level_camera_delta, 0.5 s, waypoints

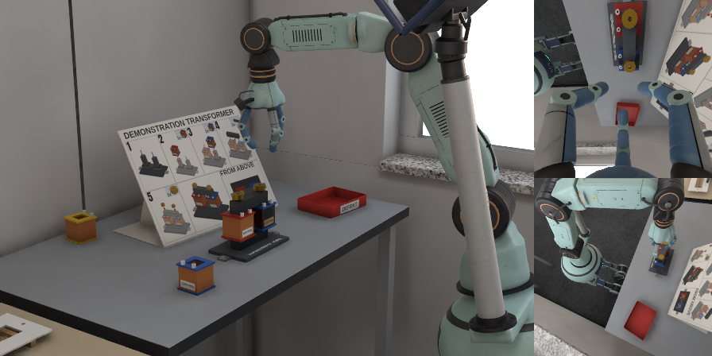R -2 470 1940, 5 100 6, -39 -3 92, 49, tips 0 -32 147, 28 16 147, -28 16 147. Base. Camera 717, 0 28 96, 100 1 0

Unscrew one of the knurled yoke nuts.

R483528492494515506501t500500500i500500500m500500500 B500500500
